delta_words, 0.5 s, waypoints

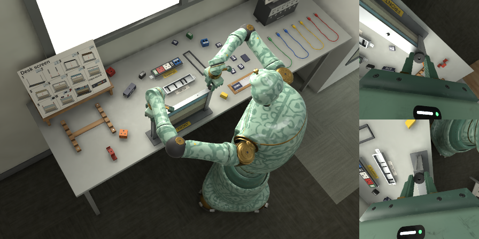R 296 1640 1064, 0 100 0, 59 0 -81, 27. L -5 1638 864, 0 100 0, -52 0 -86, 27. Base. Camera 2642, 7 88 46, 100 -8 0

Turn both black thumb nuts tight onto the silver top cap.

R left 1 ccw 35 open 11 L right 1 down 1 away 1 ccw 35 open 11 B500500500
